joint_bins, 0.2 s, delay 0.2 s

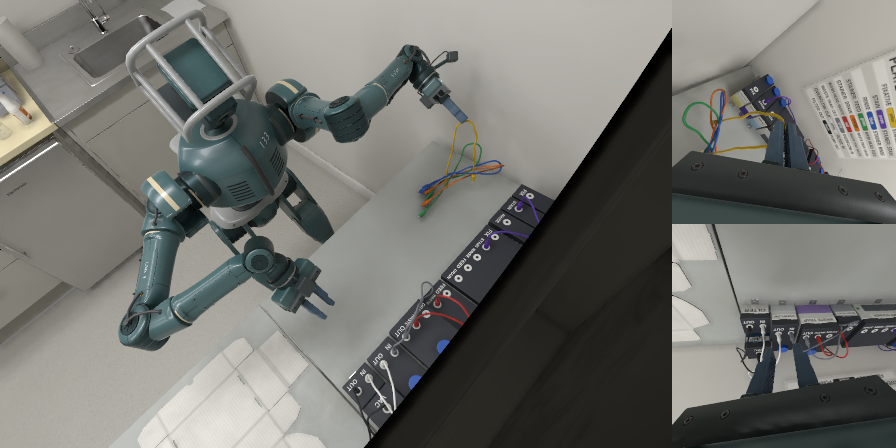R joints 86 44 -74 117 -115 84 -125, 505 -127 241, 55 15 -82, -27 96 0, 25. L joints 115 -12 94 122 125 100 -61, 442 466 330, 87 -2 -49, 34 -69 64, 4. Torso joints 337. Base. Camera 842 -210 1039, -50 27 -82, 69 70 -19

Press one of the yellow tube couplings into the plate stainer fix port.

128 128 128 128 128 128 128 59 140 130 120 116 121 131 146 12 128 128 128 128
